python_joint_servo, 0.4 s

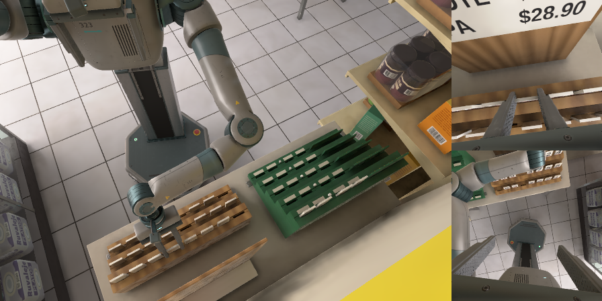R joints 134 10 -80 101 -44 96 -82, 359 53 643, 0 0 -100, 0 -100 0, 128. L joints 71 20 -82 88 46 -89 87, 732 97 166, 41 15 -90, 35 -94 0, 43. Torso joints 828. Base. Camera 867 236 1150, -42 7 -90, 14 99 1
right.servo_j([2.331, 0.169, -1.391, 1.761, -0.772, 1.683, -1.432])
right.gripper.move(0.128)
left.servo_j([1.234, 0.349, -1.437, 1.537, 0.805, -1.551, 1.524])
left.gripper.move(0.043)
torso.move(0.828)
base.move(0.000, 0.000, 0.000)

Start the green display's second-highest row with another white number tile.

left.servo_j([1.260, 0.355, -1.417, 1.563, 0.830, -1.589, 1.521])
left.gripper.move(0.033)
